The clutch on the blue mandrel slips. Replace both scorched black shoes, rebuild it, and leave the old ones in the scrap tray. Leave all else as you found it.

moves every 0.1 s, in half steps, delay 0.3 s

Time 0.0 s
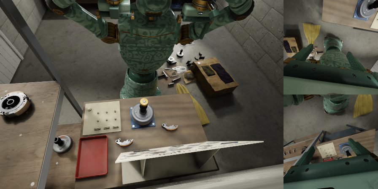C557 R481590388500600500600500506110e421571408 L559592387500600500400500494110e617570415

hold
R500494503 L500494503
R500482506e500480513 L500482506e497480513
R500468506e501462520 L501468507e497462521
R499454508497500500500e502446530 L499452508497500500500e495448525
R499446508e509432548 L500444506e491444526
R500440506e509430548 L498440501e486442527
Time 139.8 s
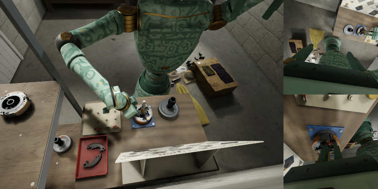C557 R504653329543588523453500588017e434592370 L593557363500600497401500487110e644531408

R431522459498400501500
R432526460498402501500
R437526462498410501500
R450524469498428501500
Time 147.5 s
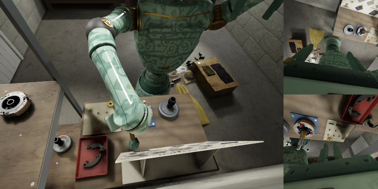C557 R480627307479589540413502451017e467570353 L593557363500600497401500487110e644531408

R442606512500532500500e464568504
R475606513500522500500
R496590508498514501500
R505558503498508501500
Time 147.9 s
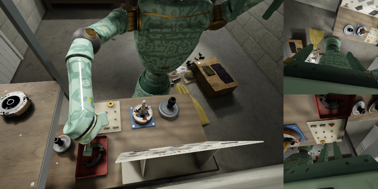C557 R458642308492589545402502478017e456583355 L593557363500600497401500487110e644531408

R507536505
R504520505
R501508502
hold
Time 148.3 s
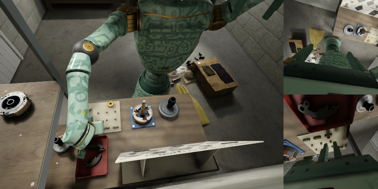C557 R457658310496589546401501488017e455592354 L593557363500600497401500487110e644531408

hold
hold
hold
R501508502
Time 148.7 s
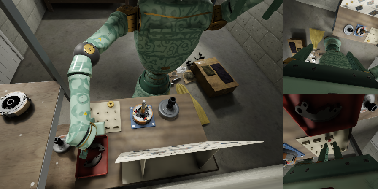C557 R458660310495589546401501488017e455593354 L593557363500600497401500487110e644531408

R501514502
R501514502
R501510502
hold
hold
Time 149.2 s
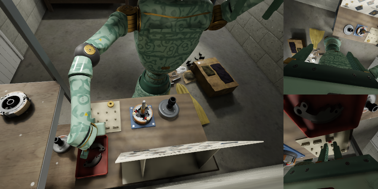C557 R458662310495589546401501488017e455594354 L593557363500600497401500487110e644531408

hold
R500500500500502500483
hold
hold
hold
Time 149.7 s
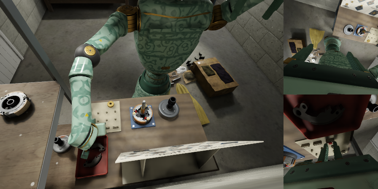C557 R458663310495589546401501488017e455594354 L593557363500600497401500487110e644531408

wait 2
R500482500
R500464503500496500500
R504448515500480500500
R510438528500462497500
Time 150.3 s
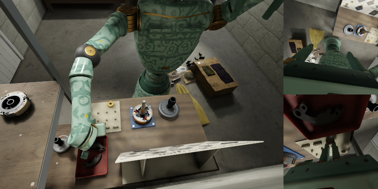C557 R458663310496589546401501488010e455594354 L593557363500600497401500487110e644531408

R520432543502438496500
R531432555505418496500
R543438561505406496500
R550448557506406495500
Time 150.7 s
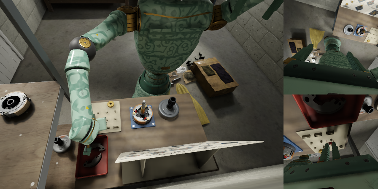C557 R459652313488589544405502470010e449583359 L593557363500600497401500487110e644531408

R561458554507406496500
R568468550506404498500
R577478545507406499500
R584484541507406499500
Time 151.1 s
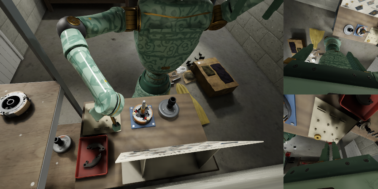C557 R468641325465589529443504418011e445570364 L593557363500600497401500487110e644531408

R588492536507406499500
R588502530507404499500
R588512520506404500500
R586520512504404502500e543500477
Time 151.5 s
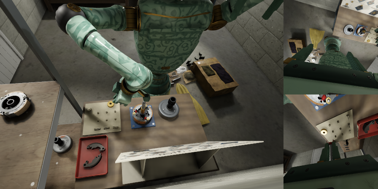C557 R484637335453588503507508401010e450563364 L593557363500600497401500487110e644531408

R583530503504404502500e540506477
R579538494504406502500
R572544486504410502500
R561544483503420500500
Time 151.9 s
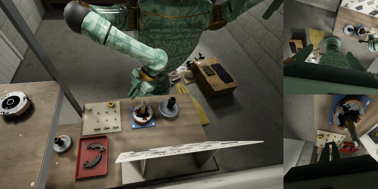C557 R501639338458587475568512427010e460562359 L593557363500600497401500487110e644531408

R546538483501440502500
R532528486500458500500
R519518489500474500500
R510510494500484500500
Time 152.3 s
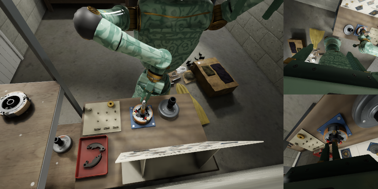C557 R515648335477588457596514478010e465565356 L593557363500600497401500487110e644531408

R504504499
hold
hold
hold
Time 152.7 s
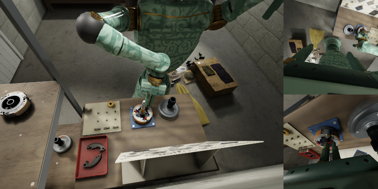C557 R518652333484587454599515495010e465566355 L593557363500600497401500487110e644531408

R500500500
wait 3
R500502500497498500500
R500508500493498501500
R500510500
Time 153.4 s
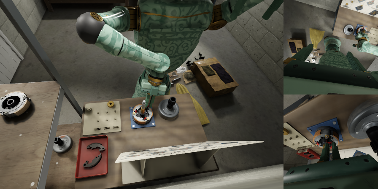C557 R518652333485587454599515495010e465566355 L593557363500600497401500487110e644531408

R498508501
R496504501500502497500
R496504501499502493500
R496504501497500481500
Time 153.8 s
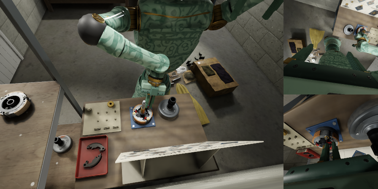C557 R518654333485586451599515495010e466567355 L593557363500600497401500487110e644531408

R494504502498500473500
R494502502499500477500
hold
hold
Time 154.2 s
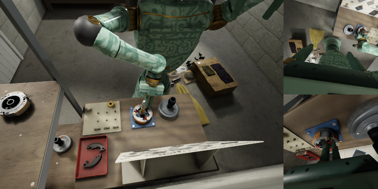C557 R517655333494587451600503494010e458570357 L593557363500600497401500487110e644531408

hold
hold
R500506500
R501512502500500500515
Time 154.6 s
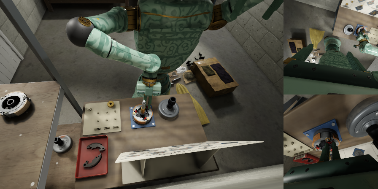C557 R517655333498587450600499495010e455572358 L593557363500600497401500487110e644531408

R501510502500500500507
hold
R500500500
hold
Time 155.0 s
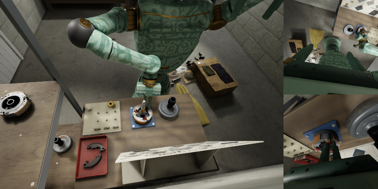C557 R517656333498587451600499494025e456573357 L593557363500600497401500487110e644531408

hold
hold
R502480506
R505460512503502500500
R523438518510510499500
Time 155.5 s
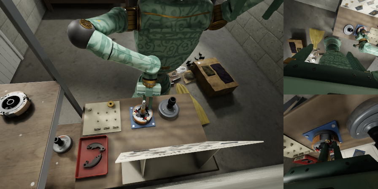C557 R517657333498587451600499494017e456573357 L593557363500600497401500487110e644531408

R544426521522518498500
R569420523533526496500
R586426522543534492537
R596452511546538490500
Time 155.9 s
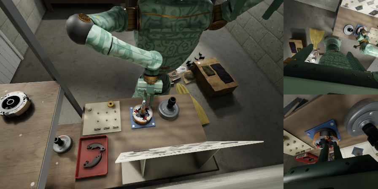C557 R520647336496589455599499490017e458566358 L593557363500600497401500487110e644531408

R595480501544536487500
R574502495534528487500
R549510493522518489500
R527512495512510493500
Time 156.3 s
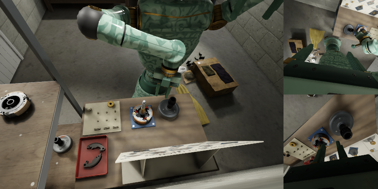C557 R538635339494599484594500467054e473564354 L593557364500600497401500487110e644531408

R516508497506506495500
R507504499
hold
R500500500500500500500
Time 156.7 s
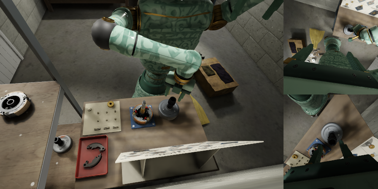C557 R547636338500600499590500456054e478569351 L593557363500600497401500487110e644531408

hold
hold
hold
R501516502
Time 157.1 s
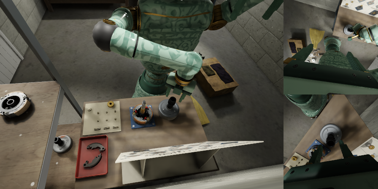C557 R548637338500600500589500455054e478569351 L593557363500600497401500487110e644531408

R501534502
R500542500
R500536500
R501526502
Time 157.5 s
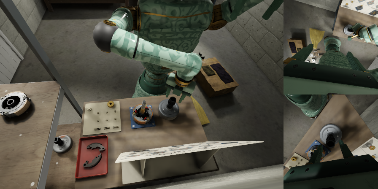C557 R548640338500600500589500455054e478571350 L593557363500600497401500487110e644531408

R500516503
hold
hold
R500500500
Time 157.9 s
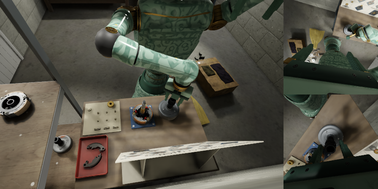C557 R548646338500600500589500455054e479575349 L593557363500600497401500487110e644531408

R500500500500500500460
R500500500500500500460
R501498502500500500460
R501498502500500500490
R501498502500500500490
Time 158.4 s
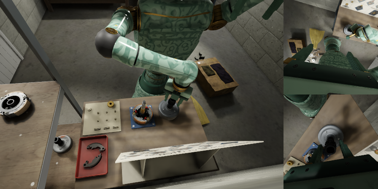C557 R548647338500600500589500455034e479575349 L593557363500600497401500487110e644531408

R501498502500500500490
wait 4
R500476500
R498452501
R496416498500504500500
R492386496499506498500
R484372493499508498500
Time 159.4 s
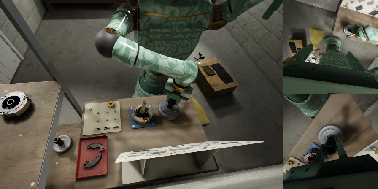C557 R548645338500600500589500455035e478573350 L593557363500600497401500487110e644531408

R474372488497512500500
R459380482497514500500
R444388474499516498500
R423406468499518498500
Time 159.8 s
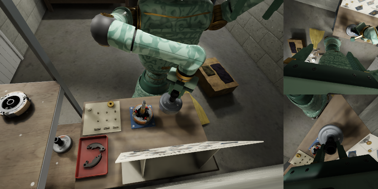C557 R545623337500600501587501451035e475560355 L593557363500600497401500487110e644531408

R406430466500518500500
R400466474500516500500
R406494485499516498500
R428510495499512498500
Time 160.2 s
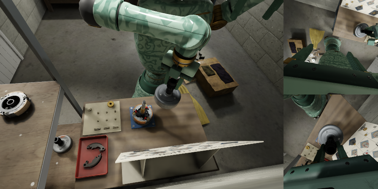C557 R533603331500600500581500442035e466552363 L593557363500600497401500487110e644531408

R450512500500508500500
R473508502
R486502502
hold
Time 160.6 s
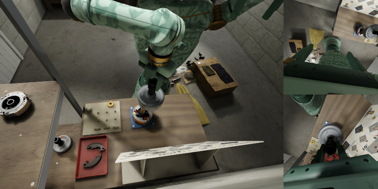C557 R516603328501600500575500434035e454555367 L592557363500600497401500487110e644531408

hold
R500494503
hold
hold
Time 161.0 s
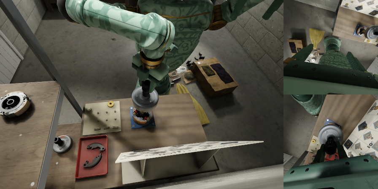C557 R513604328500600500575500434035e452555367 L593557363500600497401500487110e644531408

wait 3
R503492503
hold
hold
R500492503
hold
R500496503
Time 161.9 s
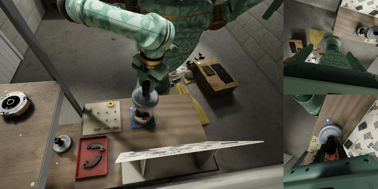C557 R513604328500600500575500434035e452555367 L593557363500600497401500487110e644531408

R500512503
R500534503
R500556503
R500570503500500503500
R500572506
R500568506
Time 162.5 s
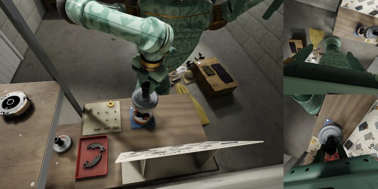C557 R513610328501600500575499434035e451559366 L593557363500600497401500487110e644531408

R501552504
R500536503
R500516503
R500506503
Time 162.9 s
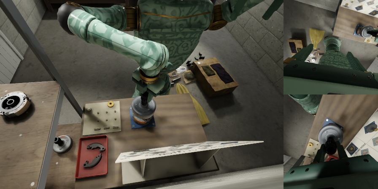C557 R513626328499600500575500433035e450566363 L593557363500600497401500487110e644531408

R500500503
hold
hold
hold
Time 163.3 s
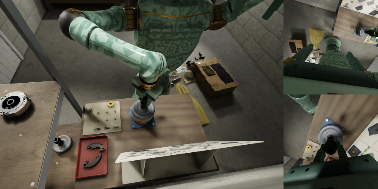C557 R513631328499600500575500433035e450568362 L593557363500600497401500487110e644531408

R501508502
R501526502
R500536503
R500530503
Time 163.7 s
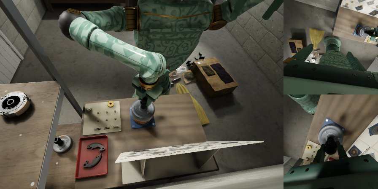C557 R513632328499600500575500433035e450569362 L593557363500600497401500487110e644531408

R500520503
R500516503500500500519
R500506503
hold
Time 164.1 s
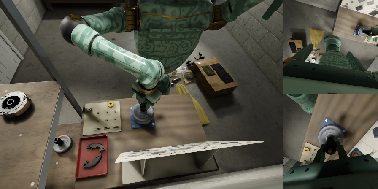C557 R513640328499600500574500433035e450573361 L593557363500600497401500487110e644531408

hold
hold
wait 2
R501476502
R498450501
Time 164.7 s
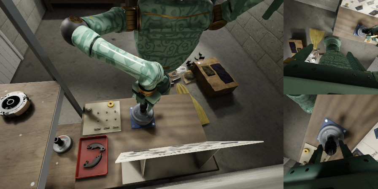C557 R513640328499600500574500433054e449573360 L593557363500600497401500487110e644531408

R487430506
R469428513
R433456525
R400494537500500500496
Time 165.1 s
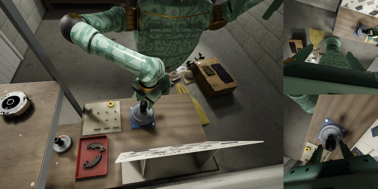C557 R512632329500600500574500433054e448569363 L593557363500600497401500487110e644531408

R389536541
R396566541
R409588538
R420600533503500500500
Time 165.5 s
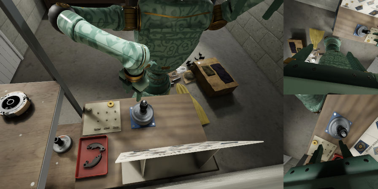C557 R494629335500600499574499433050e434571375 L593557363500600497401500487110e644531408

R431600529
R441594526
R459572519
R472550513
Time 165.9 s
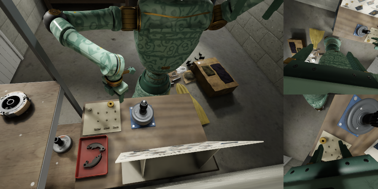C557 R477649341501600500574500433050e422583386 L593557363500600497401500487110e644531408

R484528506
R491516505
R497506503
hold
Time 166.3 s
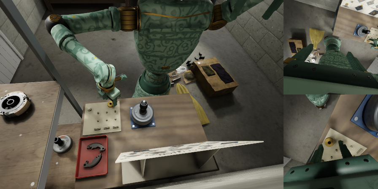C557 R471661344500600500574500433050e419588391 L593557363500600497401500487110e644531408

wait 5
R499500498
hold
hold
hold
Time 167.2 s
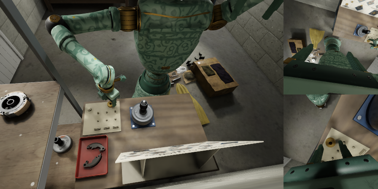C557 R470662344500600500574500433050e419589391 L593557363500600497401500487110e644531408

R498516501
R498532501
R498534501
R500522500
R500510500
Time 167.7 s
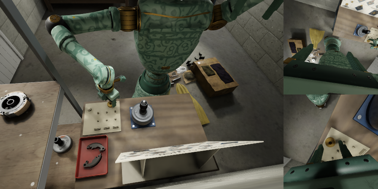C557 R470664344500600500574500433050e419589391 L593557363500600497401500487110e644531408

hold
hold
R500498500500500500460
R500498500500500500460
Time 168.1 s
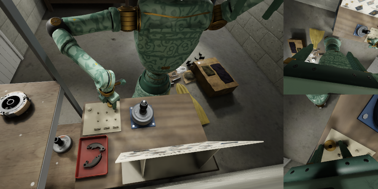C557 R470668343500600500574500433050e419590390 L593557363500600497401500487110e644531408

R500498500500500500462
hold
hold
hold
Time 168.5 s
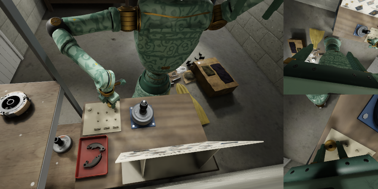C557 R470668343500600500574500433035e419590390 L593557363500600497401500487110e644531408

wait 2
R503478500500498500500
R507456496500494500500
R526432484500480500500
R544418471500466500500
R559410461500456500500
R566408457500450500500
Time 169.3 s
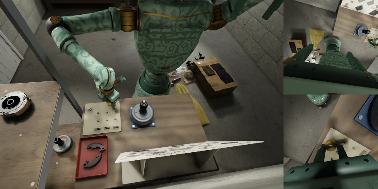C557 R472660342500600500578500438035e420588389 L593557364500600497401500487110e644531408

R572408458500448500500
R576410457500444500500
R583416459500440500500
R586426462500440500500
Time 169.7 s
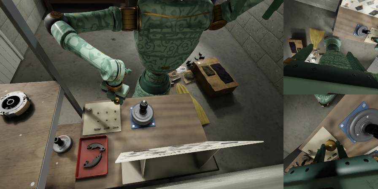C557 R485642334500600500595500468035e428578378 L593557363500600497401500487110e644531408

R588442468500440500500
R582460476502444499500
R565482487502458499500
R546494493499470498500
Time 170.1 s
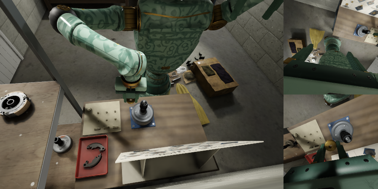C557 R503626326500600500599500511035e443567367 L593557363500600497401500487110e644531408

R527502498499482498500
R516502500499490498500
hold
hold
